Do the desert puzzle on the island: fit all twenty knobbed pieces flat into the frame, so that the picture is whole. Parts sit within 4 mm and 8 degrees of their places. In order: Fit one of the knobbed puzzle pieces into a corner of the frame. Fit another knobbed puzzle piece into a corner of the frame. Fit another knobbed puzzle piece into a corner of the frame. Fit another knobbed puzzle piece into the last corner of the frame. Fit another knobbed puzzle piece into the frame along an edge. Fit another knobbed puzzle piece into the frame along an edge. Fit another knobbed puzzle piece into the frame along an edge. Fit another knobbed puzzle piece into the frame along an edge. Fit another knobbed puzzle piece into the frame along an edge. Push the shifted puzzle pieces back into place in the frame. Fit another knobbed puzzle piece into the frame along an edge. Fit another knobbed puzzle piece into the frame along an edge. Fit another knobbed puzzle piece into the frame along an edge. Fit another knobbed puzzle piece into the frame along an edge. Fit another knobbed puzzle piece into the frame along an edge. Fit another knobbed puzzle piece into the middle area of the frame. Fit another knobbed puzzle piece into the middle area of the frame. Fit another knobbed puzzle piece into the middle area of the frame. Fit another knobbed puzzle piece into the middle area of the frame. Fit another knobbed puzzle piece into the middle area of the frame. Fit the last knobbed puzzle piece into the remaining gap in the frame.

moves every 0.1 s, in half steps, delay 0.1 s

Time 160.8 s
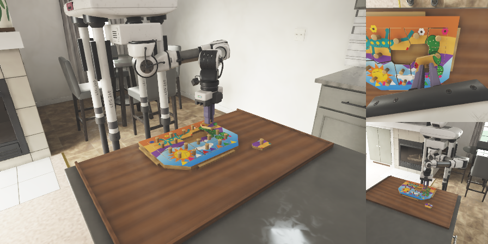C524 R521593457501600500570499571012e543536545

R483532501
R497520501
R500506500
hold
hold
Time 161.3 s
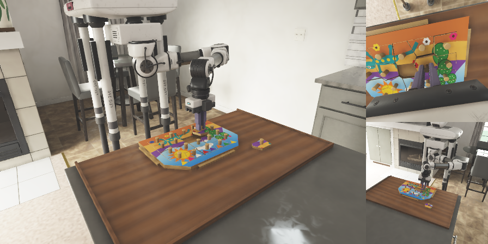C524 R515599458500600499578500562012e543540544

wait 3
R500502500
R500504500
R500506500
R500510500
R500512500
R500510500
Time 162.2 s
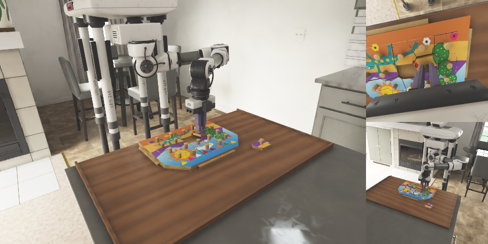C524 R515600458500600499578500562012e543540544

R499508502
R499508502
R499506502
hold
hold
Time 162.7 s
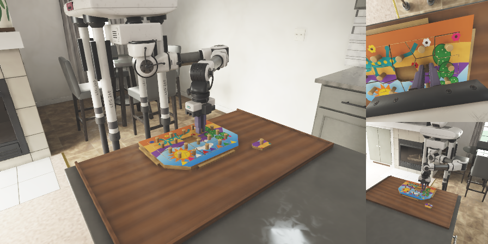C524 R515603458500600499578500562012e543541544

hold
R502500501500500500516
hold
hold
R500500500
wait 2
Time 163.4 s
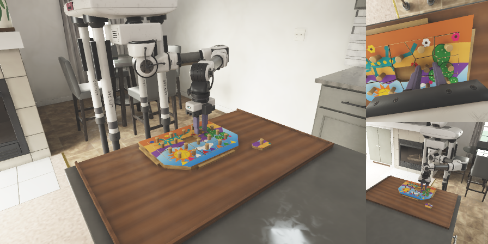C524 R515603458500600499578500562028e543541544

R500490500
R500470500
R515458494500496500500
R541460484500490500500
R573472471502484501500
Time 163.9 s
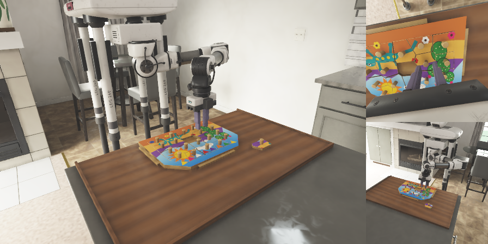C524 R517596457500600499577500564028e543539544

R597486460502478501500
R612496452501474498500
R617498452499472497500
R617500452498472499500
R617502452500474500500
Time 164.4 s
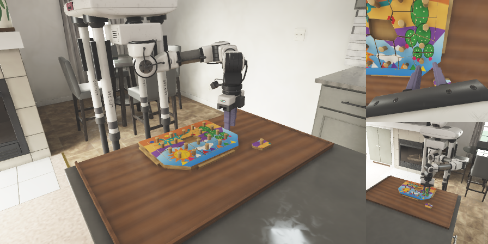C524 R545593446501600500561500579028e544537538

R607508457501476498500
R588514463499480497500
R563520474499484497500
R537524485
R515520492
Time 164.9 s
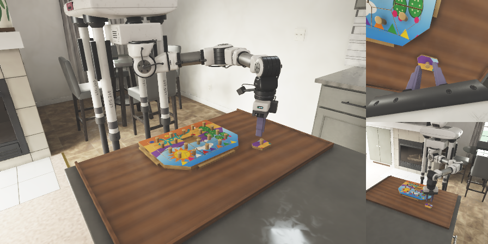C524 R568596437501600500546499589028e545538525

hold
R500502500500498500500
hold
R500500500500500500500
hold
hold
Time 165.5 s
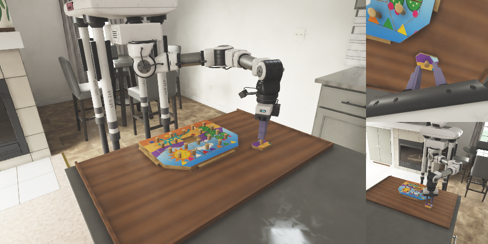C524 R569598436501600500545499589028e545540524

hold
R498512499
R498526499
R501530498
R501526498500500500479
hold
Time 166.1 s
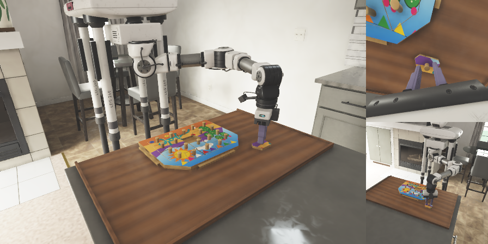C524 R569603436501600500545499589028e546542524

R500504500
R500500500
hold
hold
R500498500
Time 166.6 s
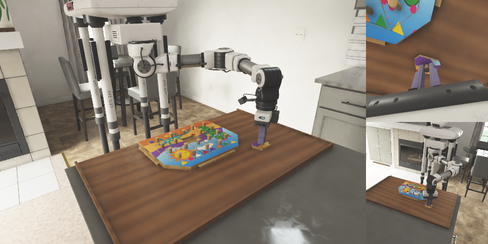C524 R569604436501600500545499589013e546543524

R500480500
R497460501500498500500
R489446503500484500500
R475446505500464500500
R460460508499442502500
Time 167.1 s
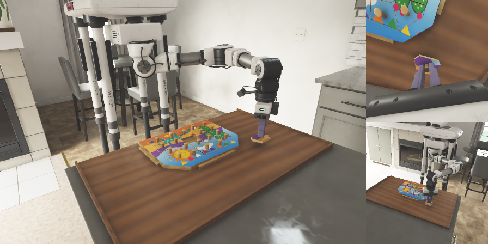C524 R567595436501600500538499593012e545539524

R448478510499426502500e500490519
R443492509499420502500
R443500509500418500500
R442502511502416501500
R443500509501416503500
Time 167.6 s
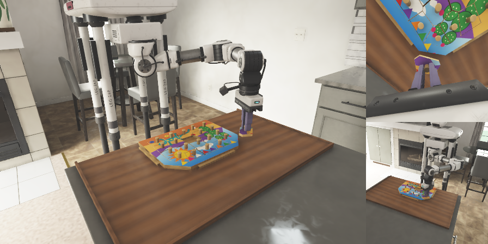C524 R553591439501600500470501595012e545535529

R443500509499416502500
R444500509500416500500
R444498511500416500500
R443500509500416500500
R443500509502416501500
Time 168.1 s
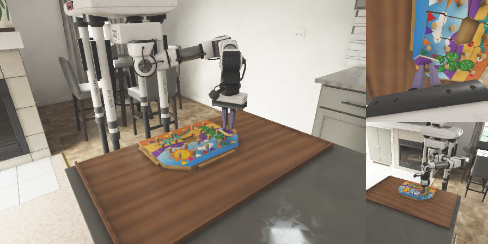C524 R537591441501600499412501547012e544530532

R443500509501416503500
R443500509499416502500
R443500509500416500500
R440500510500416500500e495480496
R442500511500416500500e493480489
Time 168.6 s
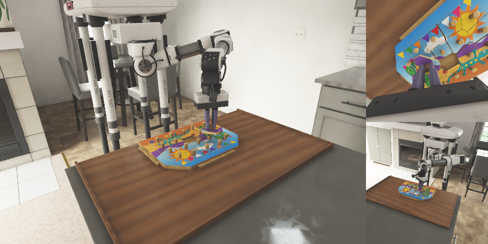C524 R522591444501600500404501472012e543524531

R443502509500416500500e494478487
R444506509502418501500
R451518507500428500500
R464528507500444500500
R480534504499468502500
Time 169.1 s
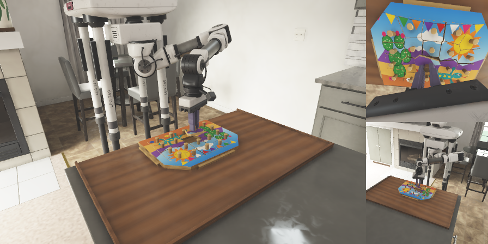C524 R508594446501600500445501416012e541518528

R491530501
R498518499500498500500
hold
hold
R502500501
hold
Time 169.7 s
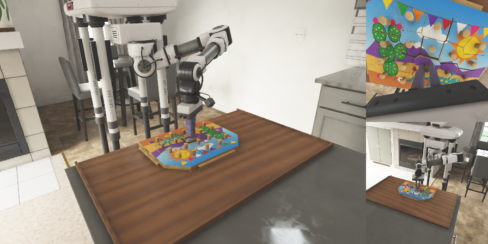C524 R506599446500600500453500412012e542520526

hold
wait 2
R502502501
R502506501
R502510501
R500510500
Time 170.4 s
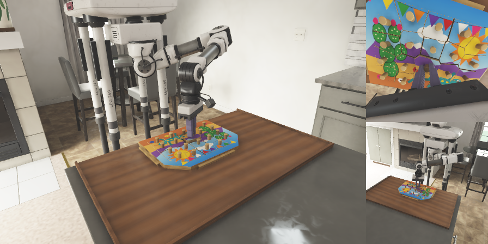C524 R506600446500600500453500412012e542520527

R500510500
R498510499
R497508501
R499506502
hold
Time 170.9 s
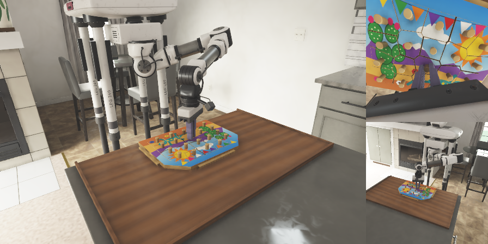C524 R506602446501600500453500412012e542521526

hold
hold
R500500500500500500516
hold
hold
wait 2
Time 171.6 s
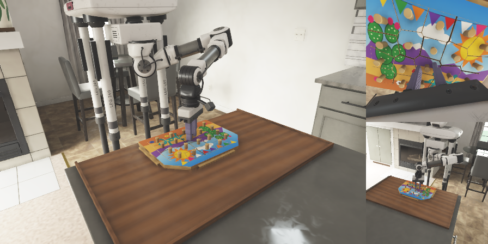C524 R506602446501600500453500412028e542521526

hold
R500490500
R500472500
R499444504500500500540
R496412507500500500540e493484521
R490394518500500500540e496494530
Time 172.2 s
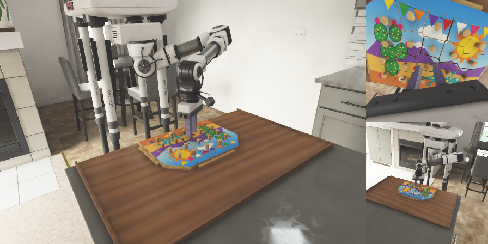C524 R506596447501600500453500412028e541518528

R482392530500500500540e491480535
R476398543500500500540e491484535
R469408549502502501540e496498532
R472430546502500501538e495498528
R478456535
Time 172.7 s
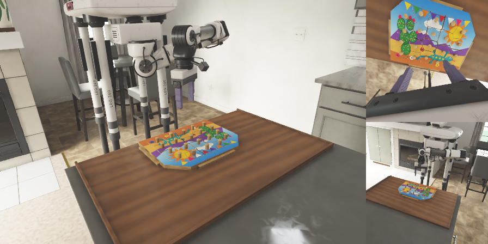C524 R500569455501600500453500412086e539515537

R487476521
R495490509
hold
hold
hold
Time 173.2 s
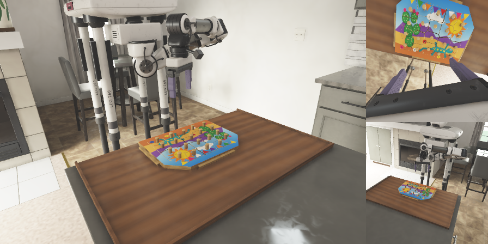C524 R497563460501600500453500412109e538514540

hold
hold
hold
hold
hold
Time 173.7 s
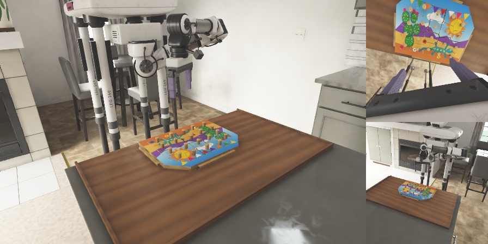C524 R497563460500600500453501412109e538514540

hold
hold
hold
hold
hold
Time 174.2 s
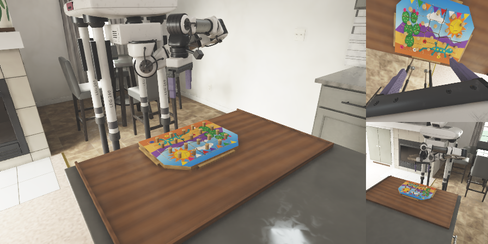C524 R497563460500600500453501412109e538514540

done
